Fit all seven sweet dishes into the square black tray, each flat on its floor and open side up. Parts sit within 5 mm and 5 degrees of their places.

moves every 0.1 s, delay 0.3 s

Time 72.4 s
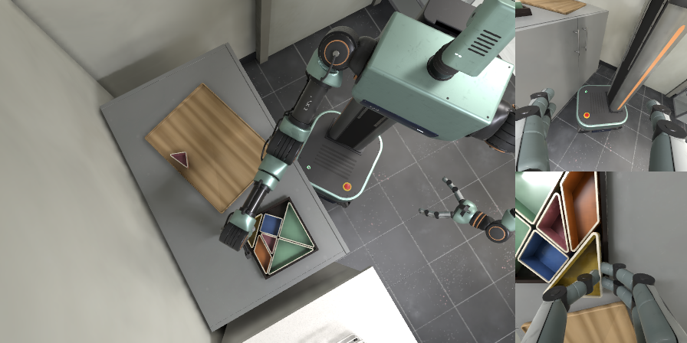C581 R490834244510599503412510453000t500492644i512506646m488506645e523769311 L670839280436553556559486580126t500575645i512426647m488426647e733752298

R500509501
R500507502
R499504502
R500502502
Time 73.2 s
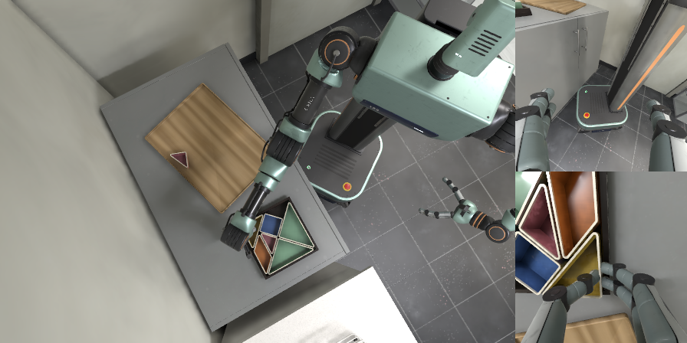C581 R490839244509600503412510453000t500492644i512506646m488506645e523768310 L670839280436553556559486580126t500575645i512426647m488426647e733752298

Rt500498500i500501500m500501500
R500497501t500498500i500502500m500503500
R500491502t500498500i500504500m500504500
R498484504t500495500i500507500m500507500
R490478512500498501500t500495500i500507500
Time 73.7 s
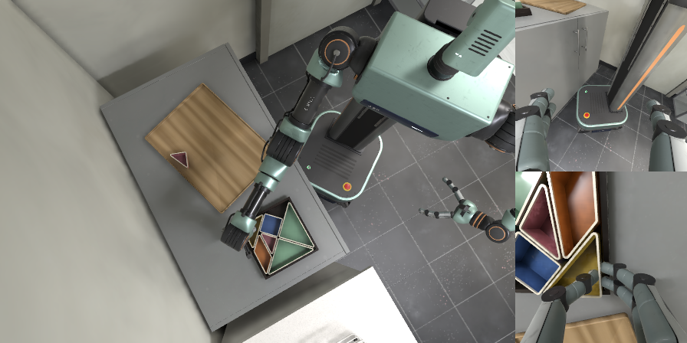C581 R490839244509599503412510453001t500489645i512507646m488507646e523768310 L670839280436553556559486580126t500575645i512426647m488426647e733752298

R481475522500496501500
R471482533499494501500
R464491540499493501500m500502500
R461498542500492501500
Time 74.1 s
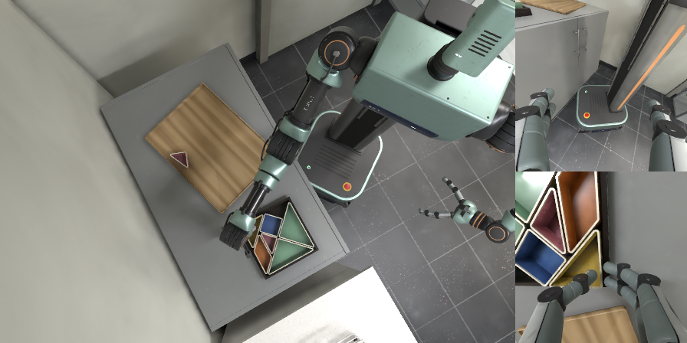C581 R488832246508600503413509451012t500484645i512514646m488513646e522771315 L670839279436553556559486580126t500575645i512426647m488426647e733752298

R462499541500492501500
R462500542500493501500m500500501
R462500542500493501500
R462499541499493501500
